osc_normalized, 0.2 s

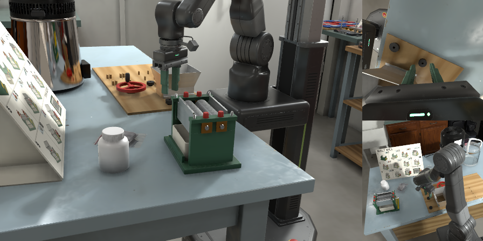R 403 110 890, 0 0 -100, 86 50 0, 37. Base. Camera 823 1241 1256, -35 -86 -36, -93 37 3

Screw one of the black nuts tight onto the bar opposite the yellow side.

[-0.002, -0.001, -0.026, 0.000, 0.000, 0.000, 0.33, 0.000, 0.000, 0.000]
